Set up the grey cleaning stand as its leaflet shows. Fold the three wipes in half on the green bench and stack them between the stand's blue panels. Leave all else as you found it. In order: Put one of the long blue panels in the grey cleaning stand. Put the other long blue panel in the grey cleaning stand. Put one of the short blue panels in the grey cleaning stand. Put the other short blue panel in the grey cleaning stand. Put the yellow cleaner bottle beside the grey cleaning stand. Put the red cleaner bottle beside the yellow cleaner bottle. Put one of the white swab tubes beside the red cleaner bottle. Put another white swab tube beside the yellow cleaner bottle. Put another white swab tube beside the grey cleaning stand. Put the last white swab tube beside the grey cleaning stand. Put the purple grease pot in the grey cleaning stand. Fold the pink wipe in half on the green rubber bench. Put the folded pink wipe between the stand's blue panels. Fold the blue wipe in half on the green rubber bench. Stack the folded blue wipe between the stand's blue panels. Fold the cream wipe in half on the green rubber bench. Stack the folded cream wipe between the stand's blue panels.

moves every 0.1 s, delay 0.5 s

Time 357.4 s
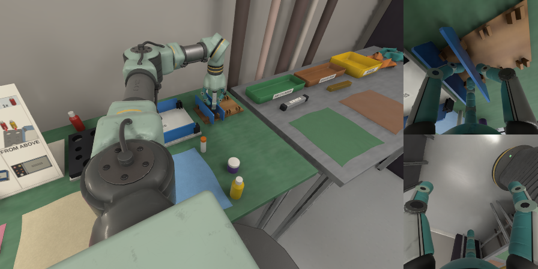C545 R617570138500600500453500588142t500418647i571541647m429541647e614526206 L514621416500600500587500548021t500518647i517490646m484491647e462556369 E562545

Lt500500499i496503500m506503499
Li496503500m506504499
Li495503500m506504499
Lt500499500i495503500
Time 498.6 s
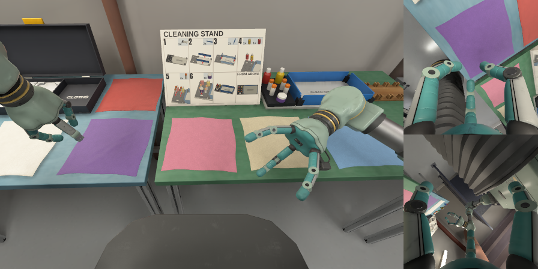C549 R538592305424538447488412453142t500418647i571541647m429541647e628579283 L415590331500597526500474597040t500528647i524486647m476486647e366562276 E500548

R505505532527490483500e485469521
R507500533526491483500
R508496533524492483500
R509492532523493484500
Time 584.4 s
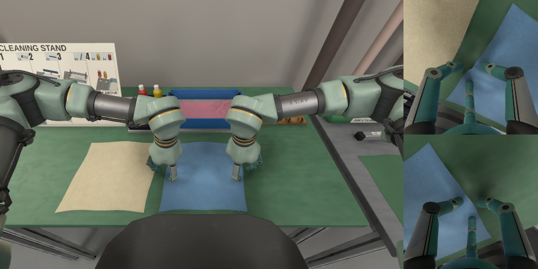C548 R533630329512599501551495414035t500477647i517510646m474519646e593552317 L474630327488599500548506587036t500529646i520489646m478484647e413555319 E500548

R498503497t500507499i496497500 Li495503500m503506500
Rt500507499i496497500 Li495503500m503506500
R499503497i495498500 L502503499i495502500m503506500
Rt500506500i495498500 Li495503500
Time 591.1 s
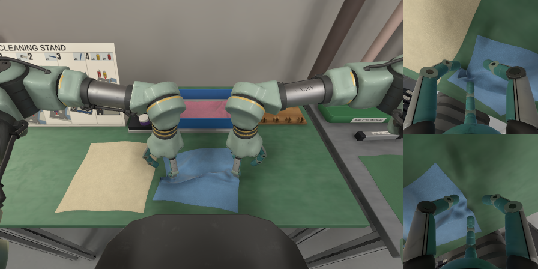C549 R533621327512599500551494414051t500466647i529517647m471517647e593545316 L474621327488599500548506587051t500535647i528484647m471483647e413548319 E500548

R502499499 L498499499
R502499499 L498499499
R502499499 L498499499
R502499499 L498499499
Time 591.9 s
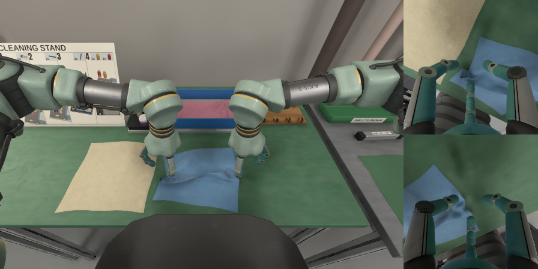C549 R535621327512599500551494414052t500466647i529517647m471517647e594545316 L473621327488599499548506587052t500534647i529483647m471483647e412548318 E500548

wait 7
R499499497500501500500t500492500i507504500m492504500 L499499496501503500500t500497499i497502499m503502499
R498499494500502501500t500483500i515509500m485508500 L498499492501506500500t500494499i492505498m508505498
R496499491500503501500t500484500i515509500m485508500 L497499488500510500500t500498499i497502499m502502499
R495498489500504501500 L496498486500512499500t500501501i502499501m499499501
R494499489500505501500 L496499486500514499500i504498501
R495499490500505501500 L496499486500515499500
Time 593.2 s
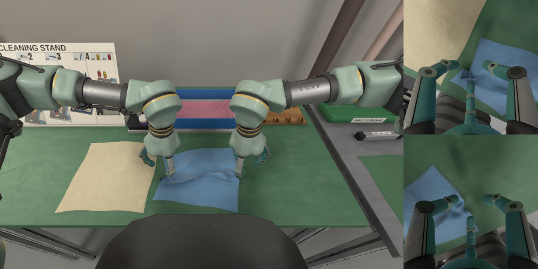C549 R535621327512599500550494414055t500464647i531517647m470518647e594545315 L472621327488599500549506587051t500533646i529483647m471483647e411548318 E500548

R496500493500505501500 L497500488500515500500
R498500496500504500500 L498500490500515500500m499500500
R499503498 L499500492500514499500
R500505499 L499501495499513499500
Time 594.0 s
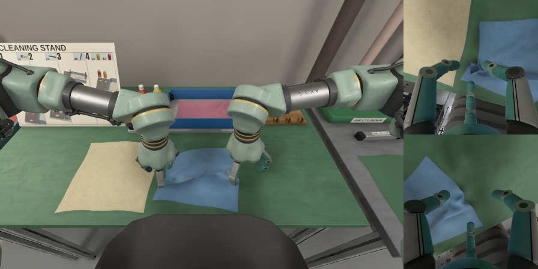C549 R532622323511599499542495409088t500448647i545526647m455526647e594547316 L470621319490599504576505565048t500532647i528484647m472484647e408546316 E500548

R500510499 L500514499
R500508499 L500513499
R500506499 L500510499
R500504499 L500507499
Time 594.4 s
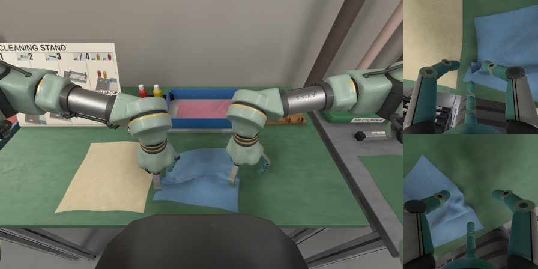C549 R532625323511599499542495409088t500448647i545526647m455526647e594550316 L470623319491599504580505560048t500532647i528484647m472484647e408547316 E500548

R500503499 L500505499
R500502499 L500504499
hold
R500500499
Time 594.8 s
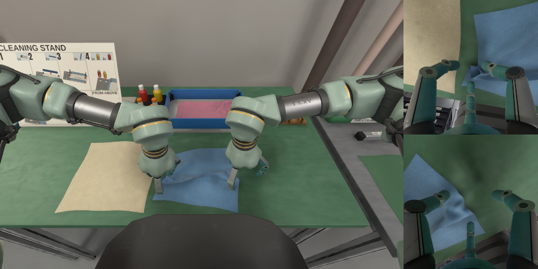C549 R532628323511599499542495409088t500448647i545526647m455526647e593552316 L470628318491599504579505561048t500532647i528484647m472484647e408551317 E500548

L500500499
R500500499m500501500
hold
hold
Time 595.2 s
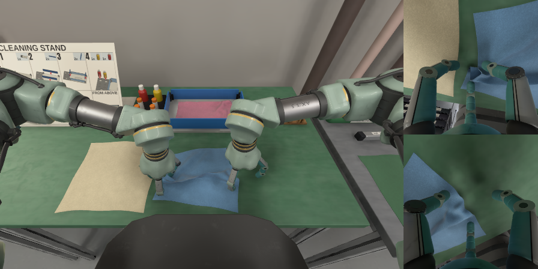C549 R532630323511599499542495409088t500448647i545526647m455526646e593553317 L470630319491599504579505561048t500532647i528484647m472484647e408552317 E500548

R501499500t500491500i507504500m492505500 L499500499500497501500t500509500i507496500m492496500
R501499501500498499500t500485500i512507500m484510500 L498499499501494502500t500520499i514492500m483490499
R501499502500498498500m482511500 L497499500501493502500t500532498i520488500m473485498
R501499501500498498500m484510499 L497499500501493502500t500540496i523486500m465480496
R501499501500498498500m487507498 L497499499500493502500t500535495i524486499m461478493
R501499500501498498500 L497499498501493502500t500523499i523487499m462478491
R501498501501498498500m495502498 L497499499501494501500t500507503i517491499m475486492
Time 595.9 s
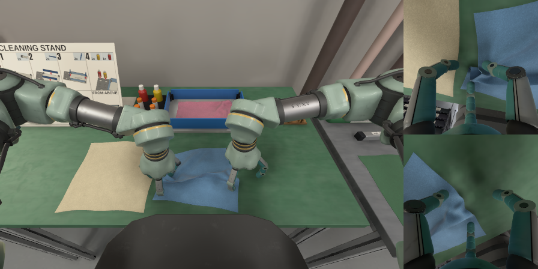C549 R532630323511599499542494409101t500441647i551529647m451529647e593553317 L470630319490599504577505563061t500539646i533481647m467481646e408552317 E500548

R501499502501498499500m504497500 L497498500501495500500t500498504m500500503
R501499503500498499500m508495501 L497498500500495500500t500497502m512507508
R501499502 L497499499500495500500t500497501m513508508
R501498502500499500500t500503500i496498500m506497502 L497499499500495501500t500497501m508504504
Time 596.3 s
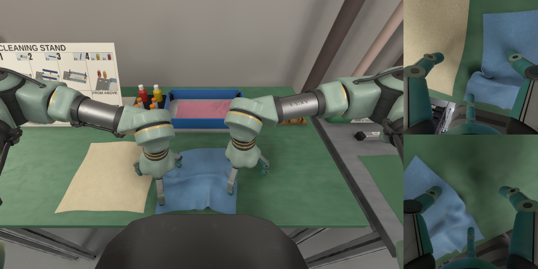C549 R533629324513599499544493411122t500434647i557533647m435538646e592552317 L469630319487599503571507570142t500583643i562464647m424456641e409552317 E500548

Rt500508501i490494501m510494503 L497499500500496501500m504502502
Rt500511501i485491501m515492503 L497499500500496501500m504502502
Rt500496500i504502500m500499500 L497499500500496500500t500498501m505503502
Ri509505499 L496500500500496500500
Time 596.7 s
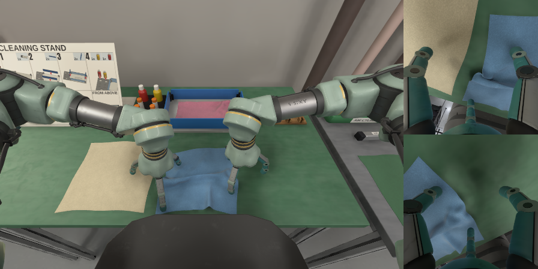C549 R533629325514599500547493412118t500434647i557533647m440535646e591551317 L468630319487599503567506574142t500583646i571459646m425457645e408552317 E500548

Rt500492499m495502498 L496500500500497500500
R500500499m496502498 L497499500500497500500m503502502
L497499499500497500500
Rm499501500 L497499499500497501500
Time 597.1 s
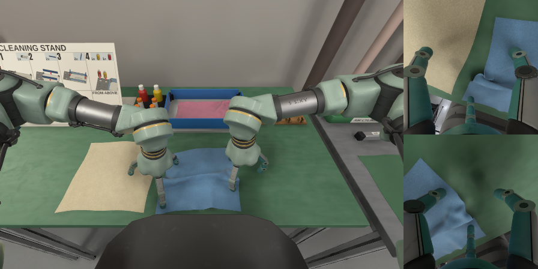C549 R533629326514599499547493412105t500439647i550529648m446532648e592551317 L467629319487599502563507578142t500581647i571459646m428458646e407553316 E500548

L496500499500497501500
L496500500500497501500t500500501
L497500500500497500500
L497499500t500499500m504501501
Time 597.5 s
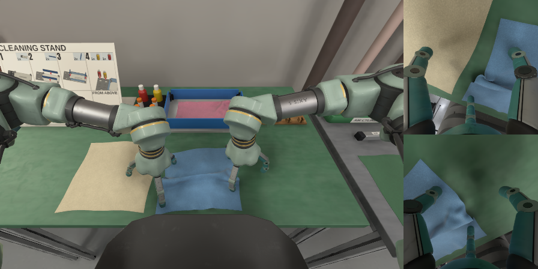C549 R533629326514599500547493412117t500434647i557533647m442533646e592551317 L466629319487599502560507580142t500581647i571459646m429459647e406553316 E500548

Rm501500500 L496500500501498500500t500500499
L496499500500498501500
L497499499500498501500
L497499499500498501500
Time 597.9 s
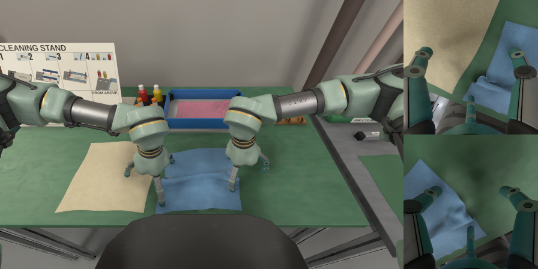C549 R533629326514599500547493412117t500434647i557533647m442533647e592551317 L465629319486599501557507582142t500582647i571459646m429459647e405553315 E500548

L497499499501498500500
Rm501499500 L497499499501498500500m501500500
L497499499500498500500
L497499500500498500500
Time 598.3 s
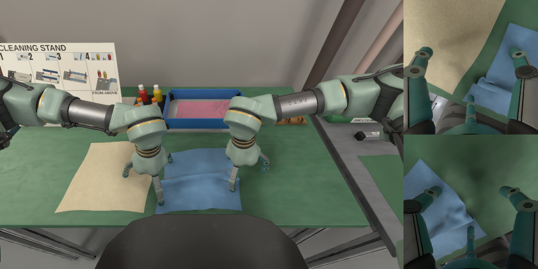C549 R533629326514599500547493412117t500434647i557533647m442534646e592551317 L463629320486599501555507583142t500582646i571459646m430460647e404553315 E500548

L497499500m500500501
L497499500
L497499499500499500500
Rm500499501
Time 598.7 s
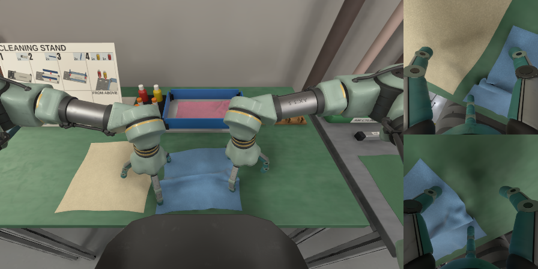C549 R533629326514599500547493412116t500434647i557533647m443533646e592551317 L462629320486599501553507584142t500582646i571459646m430460647e403553314 E500548

L498499499500498500500
Lm500500499
hold
hold
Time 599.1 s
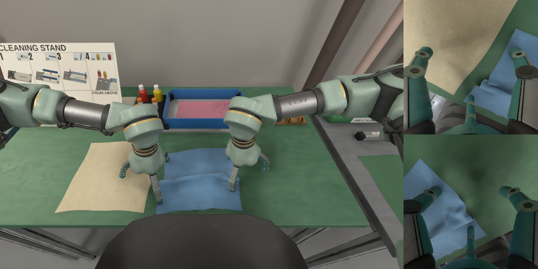C549 R533629326514599500547493412116t500434647i557533647m443533646e592551317 L461629320487599500552507585142t500582646i571459646m429459647e402553313 E500548

hold
hold
R500494499 L500494499
R500490499m501499500 L500490499
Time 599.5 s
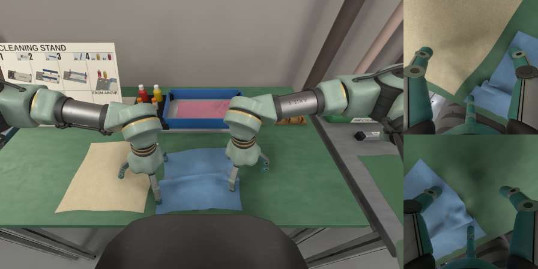C549 R533629326514599499547493412116t500434647i557533647m442533647e592551317 L461629320487599500550507586142t500582646i571459646m430460647e401553313 E500548

R500490499 L500490499
Rm500500499
hold
Rm499501500
hold
Rt500504500i496498500m504498500 L501498499t500495500i495502500m504502500
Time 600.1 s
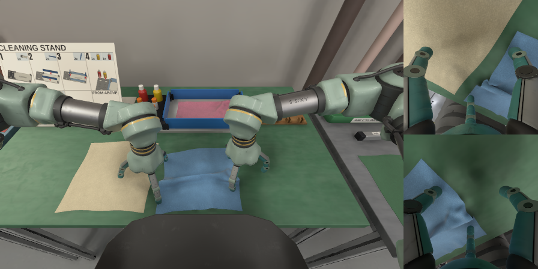C549 R533627326514599500547493412116t500434647i557533647m443532647e592549317 L461627320487599500551507586142t500582646i571459646m429459646e401552313 E500548

R500499498t500505500m504498500 L502498498t500487500i488506500m511506500
R500498497t500505500i496498500m504498500 L504498498t500488500i489506500m511506500
R501498495m503499500 L506499497500501500500t500490500i490506500m510506500
R501497495t500499500m501500500 L507499497t500494500i490506500m510506500
R501498495t500503501i491495501m508495501 L508499497t500495500i489506500m510506500
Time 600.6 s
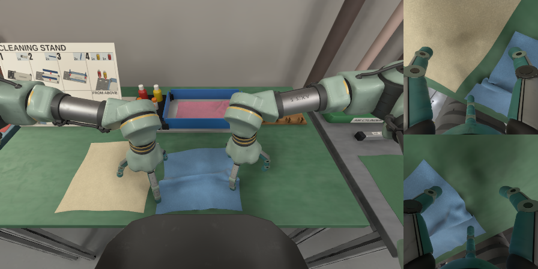C549 R533627326514599500547493412115t500434647i557533647m443533647e592549317 L461627320487599500550507586142t500581647i570460646m430460647e401552313 E500548

R500498495500501500500t500501500i499499500m501499500 L508498497t500495500i490506500m510506500
R500498495t500506500i493496500m508495500 L507498497501501500500t500494500i496503500m504502500
R501498496t500500499i503502499m497502499 L507498497t500492500i496503500m504502500
R501498497t500499500 L506499497t500491500
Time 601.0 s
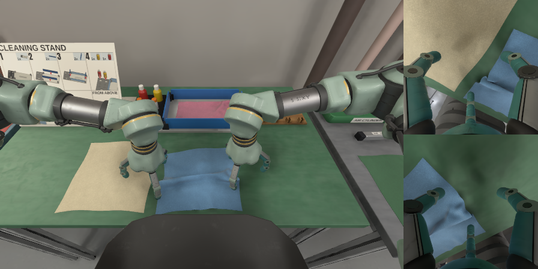C549 R533627325514599500547493412107t500439647i553531647m447531647e592549317 L462627319487599500551507586114t500566647i556468647m444468647e402552314 E500548

R501499497 L506499498500501500500t500499500i494503500m506503500
Ri502501500m498501500 L505499498t500490499i480511497m520512497
R500500498 L504499498t500498500i500499500m501500500
R500500499 L503499498t500497500i499500500m501501500
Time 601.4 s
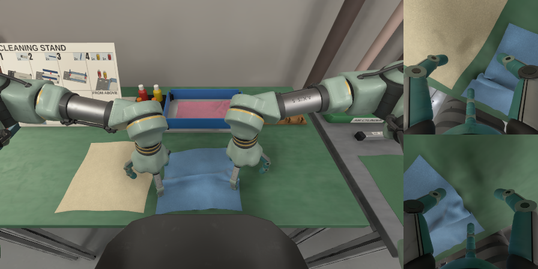C549 R533626323514599500546493412096t500442647i548528647m452527647e593549317 L465626319487599501552506585096t500559647i548473647m452472647e405552315 E500548

R500501499 L502499498500501500500t500502500i510495501m490494501
R500502499 L502499498
R500502499
R500502499 L501500499i502499500m498499500
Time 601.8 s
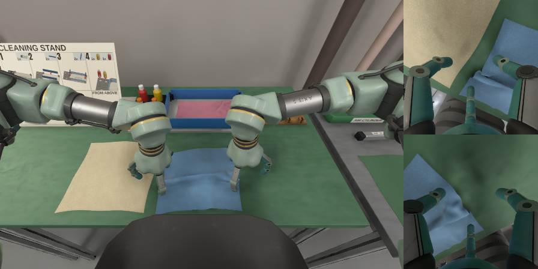C549 R534626323514599500546493412104t500440647i552530646m448530646e593549317 L467626318486599501553507585076t500551647i538478646m462478646e407552316 E500548

R500502499 L500501499
R500502499 L500503499
R500502499 L500504499
R499502499 L500504499
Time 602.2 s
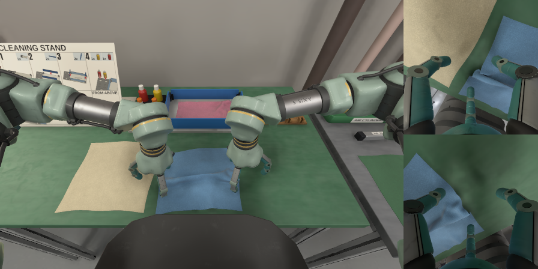C549 R534627323514599500546493412104t500440647i552530646m448530646e593550317 L468626318486599501553507584087t500552646i544475647m456474647e407552316 E500548

R499502499 L500504499
R500502499 L500504499
R500502499 L500504499
R500502499 L500503499
